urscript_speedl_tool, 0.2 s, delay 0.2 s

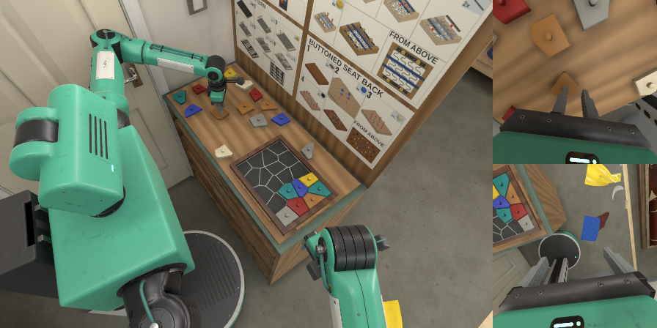R 154 667 112, 0 100 0, 44 0 -90, 110. L -126 883 808, 1 100 -1, -12 -1 -99, 27. Base. Camera 965, -2 86 51, 100 2 0

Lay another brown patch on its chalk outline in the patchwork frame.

speedl(in_tool([0.003, 0.000, 0.001, 0.00, 0.00, 0.00]), a=5) # right
rq_move(0) # right
speedl(in_tool([-0.010, -0.006, 0.013, 0.00, 0.00, 0.00]), a=5) # left
rq_move(193) # left
set_base([0.000, 0.000, 0.00])
